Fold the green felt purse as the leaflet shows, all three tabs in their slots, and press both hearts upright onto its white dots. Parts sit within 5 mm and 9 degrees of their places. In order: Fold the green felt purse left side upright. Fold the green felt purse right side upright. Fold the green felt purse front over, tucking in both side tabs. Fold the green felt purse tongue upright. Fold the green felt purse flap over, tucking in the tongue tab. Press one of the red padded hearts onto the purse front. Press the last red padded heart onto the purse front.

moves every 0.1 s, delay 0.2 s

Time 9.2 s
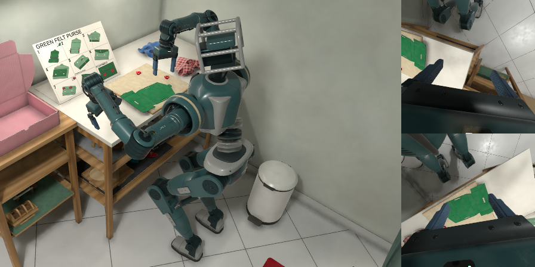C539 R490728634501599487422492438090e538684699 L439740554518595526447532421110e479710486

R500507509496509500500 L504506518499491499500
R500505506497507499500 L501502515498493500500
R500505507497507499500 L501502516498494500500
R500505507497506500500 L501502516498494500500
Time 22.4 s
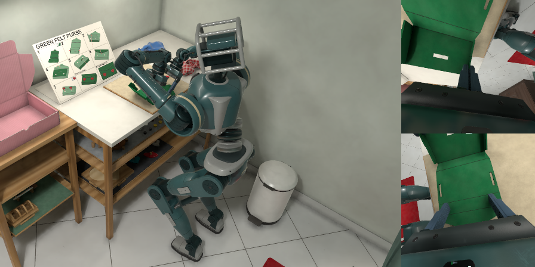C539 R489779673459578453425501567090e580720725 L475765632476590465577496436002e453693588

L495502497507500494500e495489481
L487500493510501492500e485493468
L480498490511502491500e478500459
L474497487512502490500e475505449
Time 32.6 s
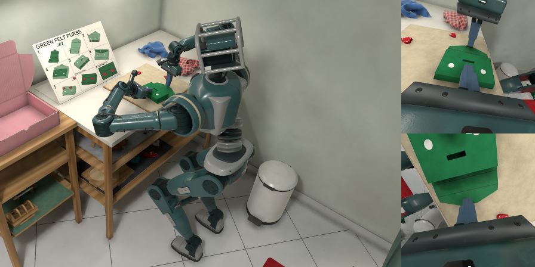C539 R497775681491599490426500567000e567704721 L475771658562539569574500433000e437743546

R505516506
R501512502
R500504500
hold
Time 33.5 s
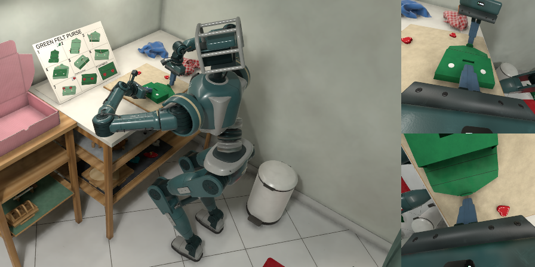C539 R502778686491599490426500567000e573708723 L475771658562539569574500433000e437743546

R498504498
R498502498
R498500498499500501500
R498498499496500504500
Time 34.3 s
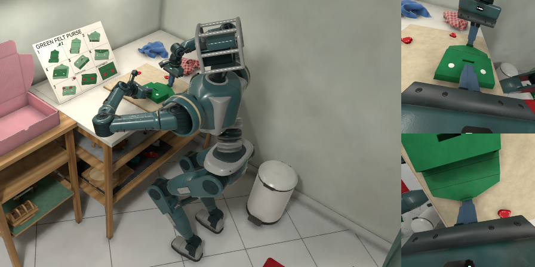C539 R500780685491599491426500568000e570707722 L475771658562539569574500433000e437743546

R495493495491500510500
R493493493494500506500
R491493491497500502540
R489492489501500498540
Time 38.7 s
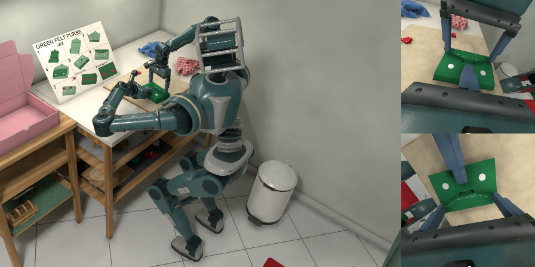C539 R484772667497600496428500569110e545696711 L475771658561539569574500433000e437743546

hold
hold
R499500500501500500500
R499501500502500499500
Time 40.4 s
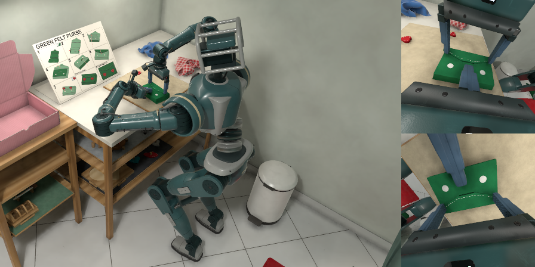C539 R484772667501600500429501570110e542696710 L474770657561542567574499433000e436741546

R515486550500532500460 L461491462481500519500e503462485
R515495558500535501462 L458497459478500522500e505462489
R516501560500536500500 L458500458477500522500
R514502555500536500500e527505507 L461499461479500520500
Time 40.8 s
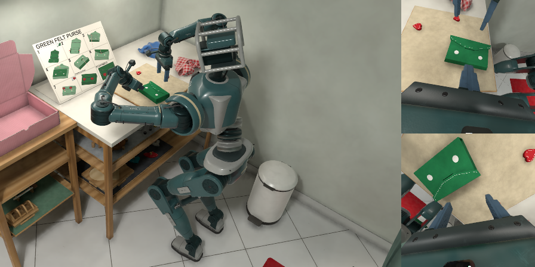C539 R489762682500600500457500590074e555692714 L463761645549569553574500432000e436722541

R510511541500533500500e516506505 L469501470485500515500
R506521524500528500500e507516508 L479501479491500509500
R503525510500520500500e501516507 L489501489495500504500
R500521503501511500500e498510504 L497500497
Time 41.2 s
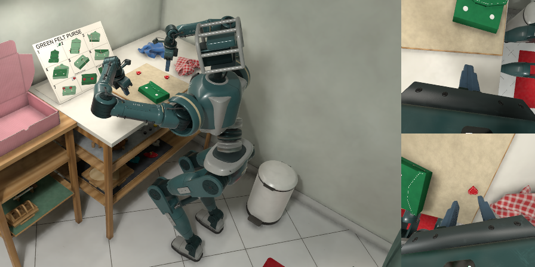C539 R494764705500600499509501600045e567696718 L447761628527592529574500433000e438711538

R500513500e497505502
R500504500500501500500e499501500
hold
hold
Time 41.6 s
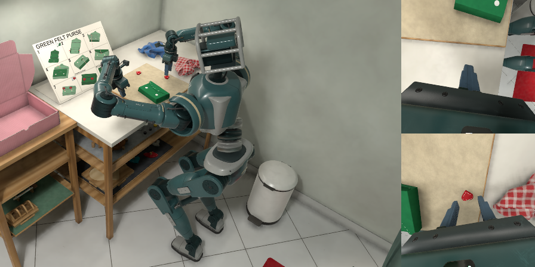C539 R495773708500600500529500596045e567701720 L444761625523594525574500433000e439710537

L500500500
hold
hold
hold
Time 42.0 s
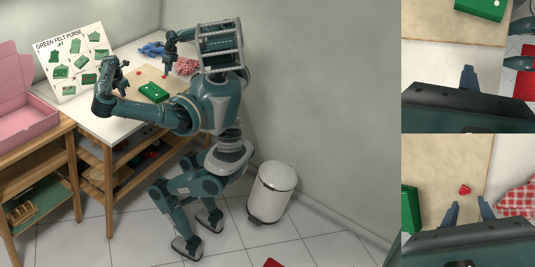C539 R495773708500600500530500596045e567701720 L444761625523594525574500433000e439711537

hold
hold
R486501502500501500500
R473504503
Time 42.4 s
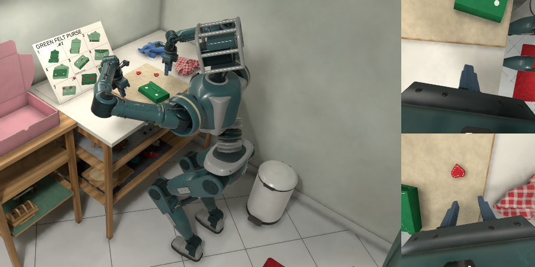C539 R495773708500600500529500596045e567701720 L444761625523594525574500433000e439711537

R476511502500501500500
R487516502500502500500
R495515501
R498512500500500501460
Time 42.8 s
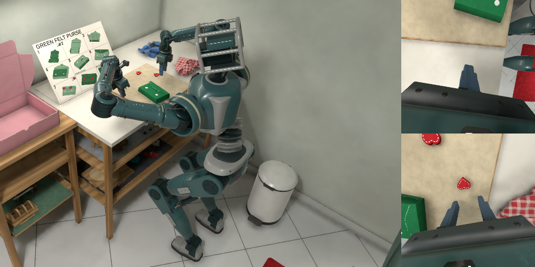C539 R487775708500600500531500595045e559702719 L444762625523594525574500433000e439711537

R500507500500500500460
R501503500500500500461
R500500500
hold
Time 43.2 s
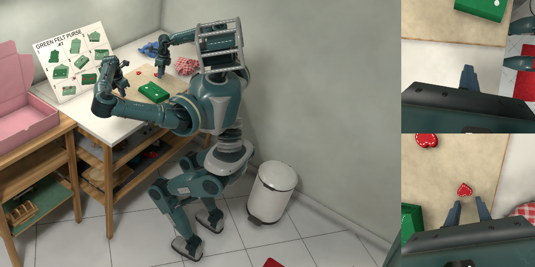C539 R486780709500600500532500595031e557704719 L445762625523594525574500433000e439711537

hold
hold
hold
R500498500
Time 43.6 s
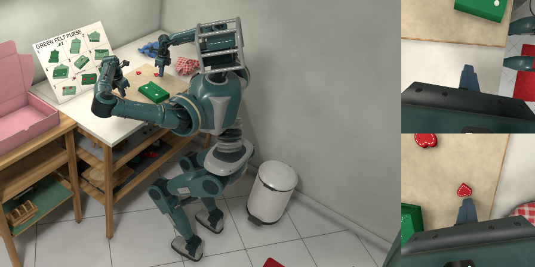C539 R486780709500600500532500595000e557704719 L444762625523594525574500433000e439711537

R500485500500497500500
R499471499500492500500
R497463491501483500500
R493464481501475500500e495483492
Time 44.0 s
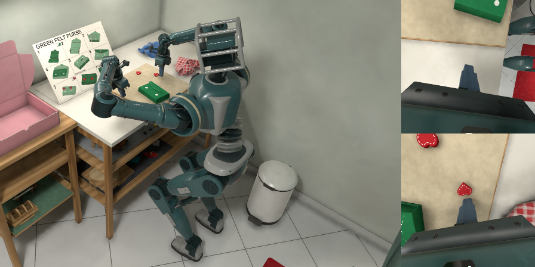C539 R486778709500600500530500595000e557703719 L444762625523594525574500433000e439711537

R485477464500468499500
R479492449500464499500
R476500442500463500500
R476500442500464500500
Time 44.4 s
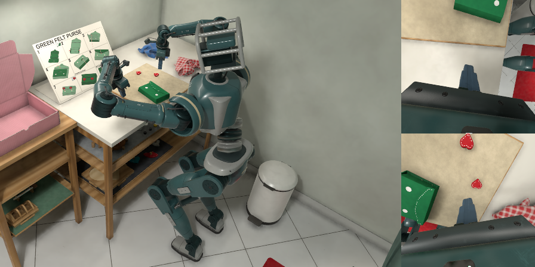C539 R483764703500600500502500600000e555697716 L445761625523594525574500433000e439710537

R478501445500467500500e463498480
R480503451500470500500e467499480
R487510469499480500500
R495517487499489500500
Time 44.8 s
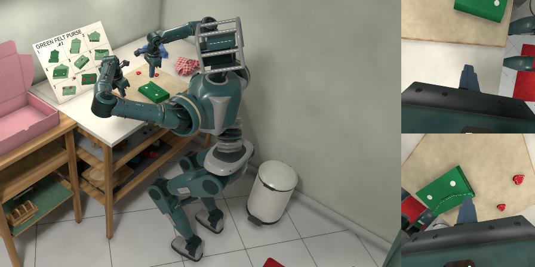C539 R473764675500600501444500583000e539696708 L445762625523594525574500433000e439710537

R499513497
R500505500
R500500501500500500500
R500500501
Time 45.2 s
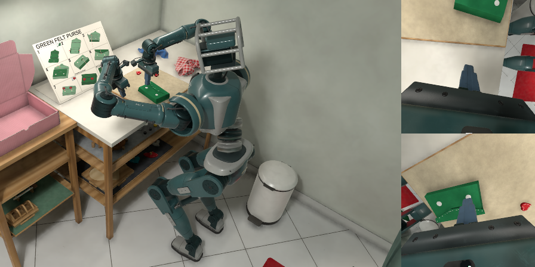C539 R470768666500600500428500569000e532699705 L444762625523594525574500433000e439711537

hold
hold
R503499511500504500540
R506498524500509500540
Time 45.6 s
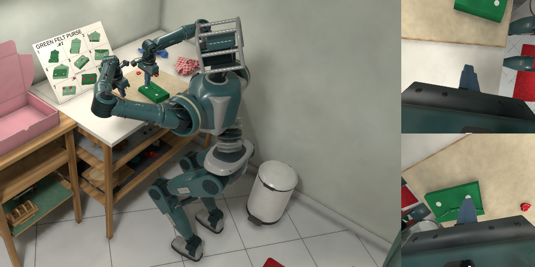C539 R470769666500600500428500569000e532699705 L444762625523594525574500433000e439711537

R509498537500518500540
R511497545500527500533
R512497549500534500500
R513497551500539500500e526497511
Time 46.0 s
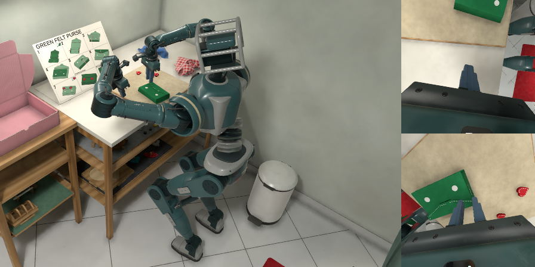C539 R472768678500600500443500582025e537699709 L444762625523594525574500433000e439711537

R513496551500541500500e524496509
R512497549500540500500e521499508
R510503540500536500500e515502506
R507510529501531500500
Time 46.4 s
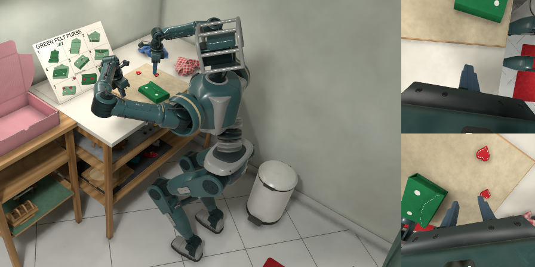C539 R477767701500600499498501600044e548699714 L444761625523594525574500433000e439710537

R503515516501521500500
R501516505500512500500
R500510500500505500500
hold
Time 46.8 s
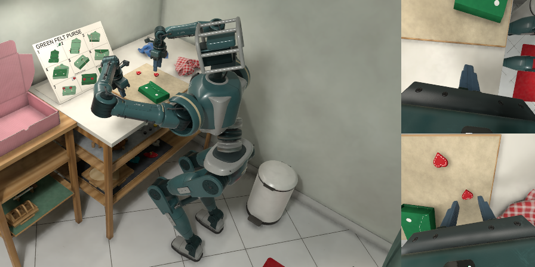C539 R479771711500600500538500593044e553700717 L445762625523594525574500433000e439711537

hold
R500500500
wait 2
R500506499
R500513498
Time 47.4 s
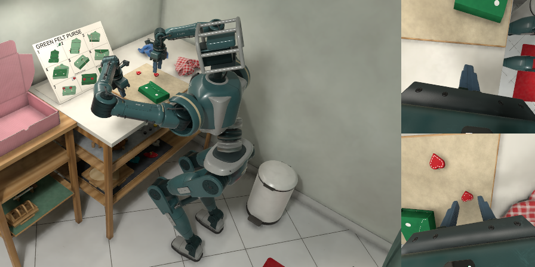C539 R479773711500600500540500592044e552701717 L444762625523594525574500433000e439710537

R500515498500499500500
R499512499
R499509500
R500507500500500500460
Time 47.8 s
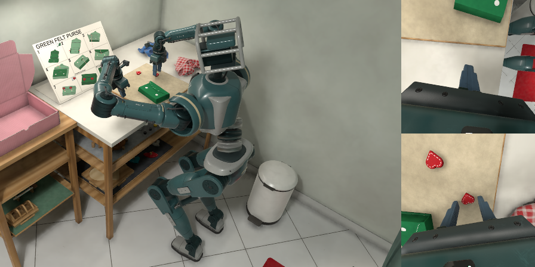C539 R479778710500600500539500592044e552703717 L444762625523594525574500433000e439710537

R500504500500500500460
R500502500500500500460
hold
R500497500
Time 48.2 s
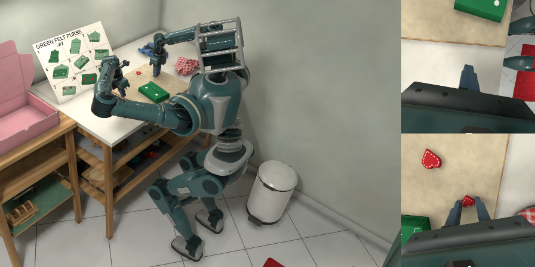C539 R479780710500600500539500592032e551704718 L445762625523594525574500433000e439710537

R500485500500498500500
R500471498500495500500
R501463491500487500500
R501463481500479500500e504483494
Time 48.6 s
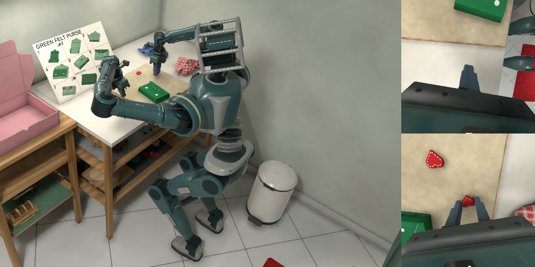C539 R479776710500600500537500593031e551704717 L444762625523594525574500433000e439710537

R502477463500473500500e499485493
R503491446500469499500
R504499439500466499500
R504500437500465500500
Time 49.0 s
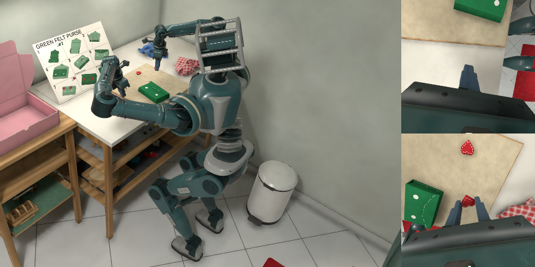C539 R480764698500600500504500600031e553697715 L445762625524594525574500433000e439711537

R504501437500466500500
R504501437500468500500
R503501441499471500500e474494483
R503503448499475499500e475495483
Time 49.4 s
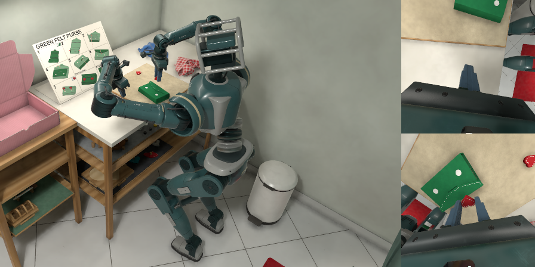C539 R483763671500600501454499589031e546695711 L445762625523594525574500433000e439711537

R502511467499484499500e481501489
R501518486499492500500
R500513497
hold
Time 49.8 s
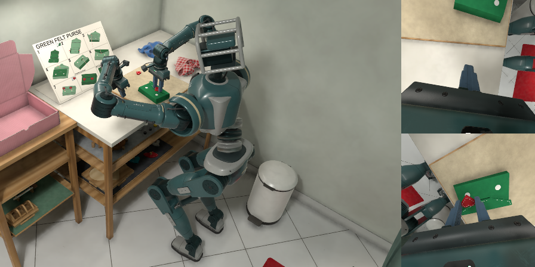C539 R484767653501600500428500570031e536693704 L444762625523594525574500433000e439710537

R500500501500500500500
hold
hold
hold
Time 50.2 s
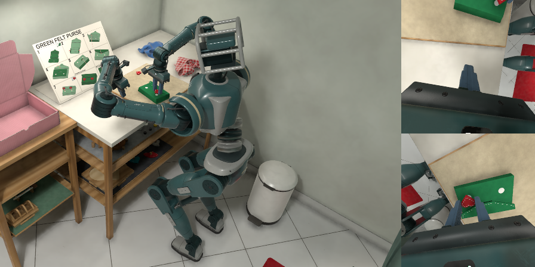C539 R484769653500600500427500569031e535695705 L444762625523594525574500433000e439711537

R500504502
R500508504500499500500
R501509503
R500508501
R500507500
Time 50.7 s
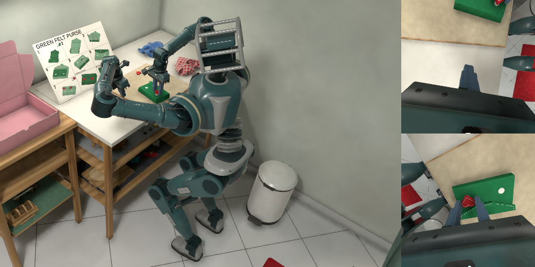C539 R484771654500600500427500568031e535696705 L444762625523594525574500433000e439711537

R500506500
R500505500
R500506500
R500504500
R500501500
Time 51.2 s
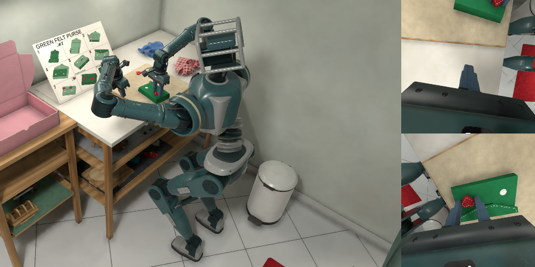C539 R484773654500600500427500568031e535697706 L445761625523594525574500433000e439710537

hold
hold
R500501500501500500513
hold
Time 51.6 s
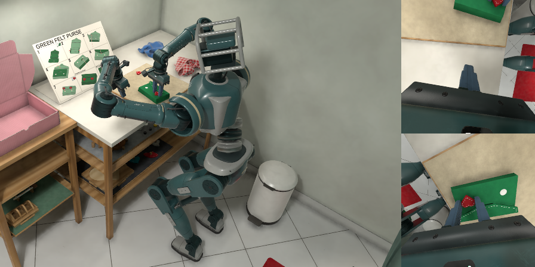C539 R484773654500600500427500568031e535697706 L445762625523594525574500433000e439711537

hold
hold
R500499500
R500494500
R500488500
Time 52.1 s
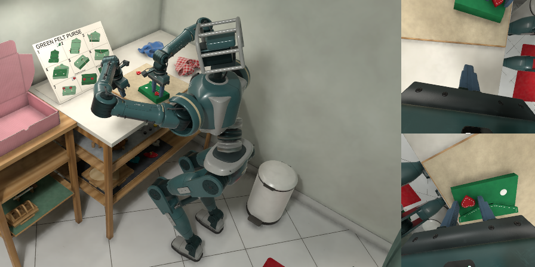C539 R484773654500600500427500568044e534697705 L444762625523594525574500433000e439711537

R498479504500503500500
R495474511500506500500
R486481529500514500500
R476493547500523500500
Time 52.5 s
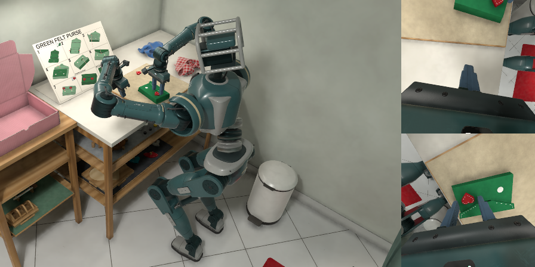C539 R484768654500600500428500569044e536695705 L444762625523594525574500433000e439711537

R472500556499529500500e505505506
R471500558500533500500
R472499557501536500500
R472501557500538500500
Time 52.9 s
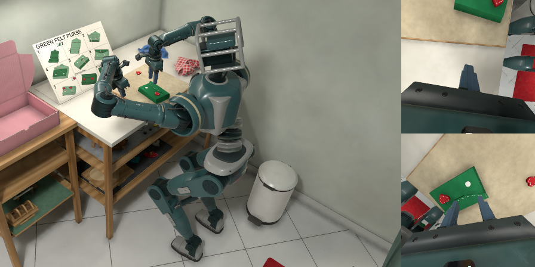C539 R476763669500600500447500585044e539695708 L445762625523594525574500433000e439710537

R471501557500537501500
R472502556501535501500
R478509544501531500500
R485517530501526500500
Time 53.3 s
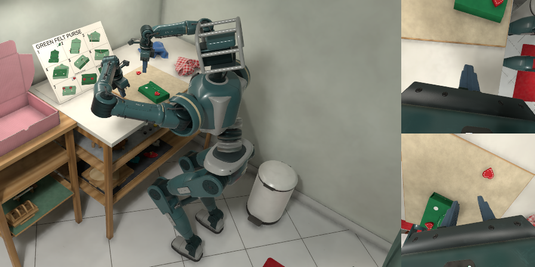C539 R463763693501600499500501600044e535699707 L445762625523594525574500433000e439710537

R491521515501518501500
R497521505501509501500
R499514500
R500505499500501500500
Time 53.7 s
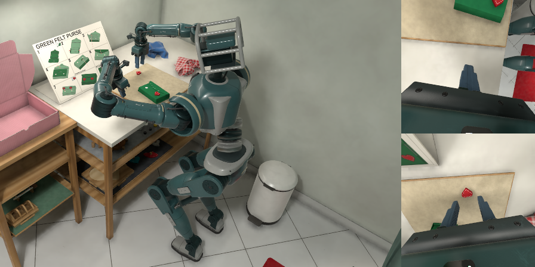C539 R454769710501600500544500590044e529706705 L444762625523594525574500433000e439710537

hold
R500500500
hold
hold
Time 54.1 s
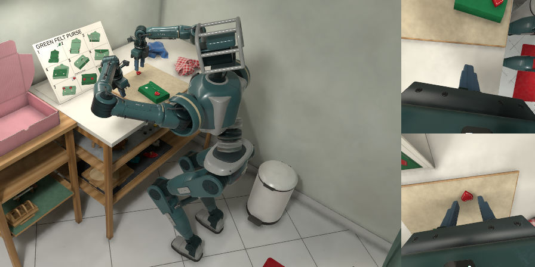C539 R454773710500600500547500588044e528707705 L445762625523594525574500433000e439710537

hold
R499506499
R499512499
R499514499
R499512499
R500510499
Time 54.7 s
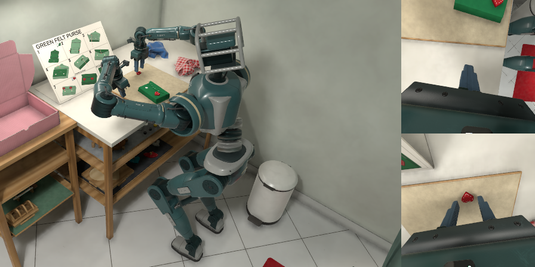C539 R454776710500600500546500589044e528709705 L444762625523594525574500433000e439710537

R500508500500500500460e499500499
R500504500500500500460
R499501500500500500460
R500500500500500500467
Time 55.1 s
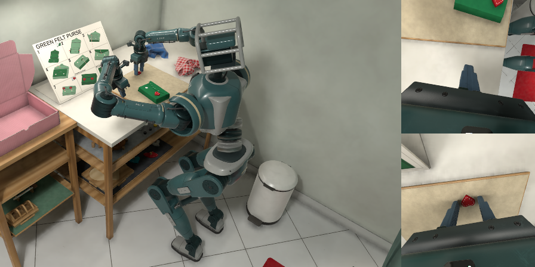C539 R454780710501600500546500589043e527710705 L444761625523594525574500433000e439710537

hold
R500500500
R500498500
R500488500500498500500
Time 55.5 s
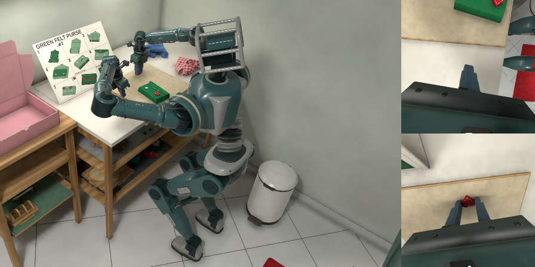C539 R454780710500600500546500589031e527710705 L445762625523594525574500433000e439710537

R500476499500494500500
R501467497500486500500
R503465491500477500500
R509475476500471500500
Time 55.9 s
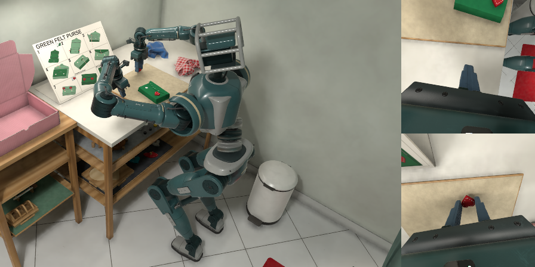C539 R454773710500600500540500592031e527708705 L444762625523594525574500433000e439710537

R514485461500467500500
R518494452500464500500
R518498450500463499500
R519500448500463499500e505491499
